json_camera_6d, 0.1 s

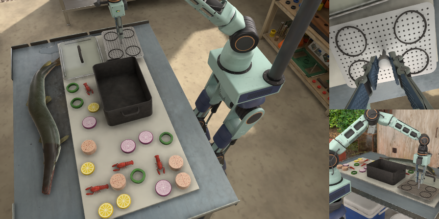R -223 -385 1326, -1 59 81, -32 -77 56, 24. Base. Camera 957, 1 -59 -81
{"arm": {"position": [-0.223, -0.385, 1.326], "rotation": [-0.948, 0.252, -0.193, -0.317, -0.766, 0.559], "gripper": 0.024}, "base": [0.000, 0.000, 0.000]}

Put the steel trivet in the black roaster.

{"arm": {"position": [-0.221, -0.408, 1.273], "rotation": [-0.948, 0.249, -0.199, -0.318, -0.766, 0.558], "gripper": 0.016}, "base": [0.000, 0.000, 0.000]}
